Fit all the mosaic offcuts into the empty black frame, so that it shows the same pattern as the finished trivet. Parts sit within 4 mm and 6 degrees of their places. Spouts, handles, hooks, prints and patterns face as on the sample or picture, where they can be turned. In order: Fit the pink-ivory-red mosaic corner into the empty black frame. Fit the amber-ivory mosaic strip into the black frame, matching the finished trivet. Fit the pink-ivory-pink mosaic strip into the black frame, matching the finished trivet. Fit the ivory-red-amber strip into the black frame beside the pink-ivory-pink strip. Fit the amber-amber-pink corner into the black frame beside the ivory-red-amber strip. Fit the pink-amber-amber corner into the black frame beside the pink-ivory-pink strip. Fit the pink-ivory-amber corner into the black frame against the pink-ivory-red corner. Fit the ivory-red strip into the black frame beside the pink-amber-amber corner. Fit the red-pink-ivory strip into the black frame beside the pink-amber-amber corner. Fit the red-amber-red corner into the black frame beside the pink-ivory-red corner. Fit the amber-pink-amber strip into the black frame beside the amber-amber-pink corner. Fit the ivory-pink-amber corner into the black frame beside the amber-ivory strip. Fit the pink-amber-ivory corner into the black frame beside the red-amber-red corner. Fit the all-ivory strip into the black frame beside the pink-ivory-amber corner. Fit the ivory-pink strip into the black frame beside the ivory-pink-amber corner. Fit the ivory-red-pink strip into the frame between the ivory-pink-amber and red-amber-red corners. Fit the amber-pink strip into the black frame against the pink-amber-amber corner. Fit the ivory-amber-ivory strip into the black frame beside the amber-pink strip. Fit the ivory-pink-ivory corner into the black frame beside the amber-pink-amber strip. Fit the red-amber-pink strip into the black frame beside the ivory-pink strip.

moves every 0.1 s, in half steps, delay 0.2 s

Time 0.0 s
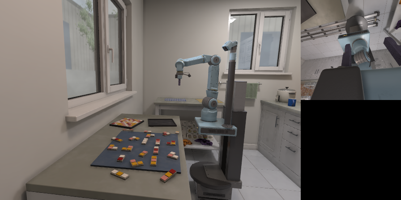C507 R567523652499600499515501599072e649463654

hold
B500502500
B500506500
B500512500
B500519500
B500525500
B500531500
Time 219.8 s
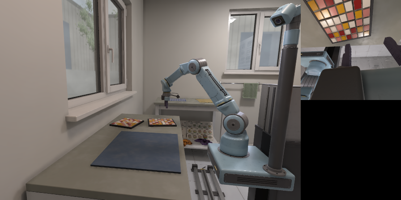C507 R532563583502600501497499600072e570484520

R546476472498500501500
R527492482
R515498490
hold
hold
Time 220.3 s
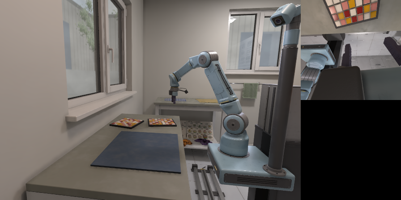C507 R544554575500600500497500600072e583474510

hold
hold
hold
hold
hold
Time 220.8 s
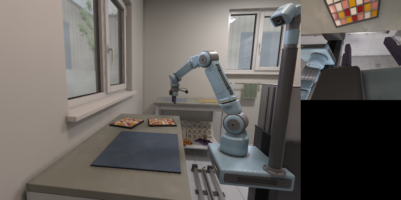C507 R544554575500600500497500600072e584474510

hold
hold
hold
hold
hold
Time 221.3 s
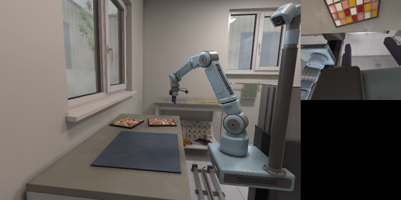C507 R544554575500600500497500600072e583474510

done
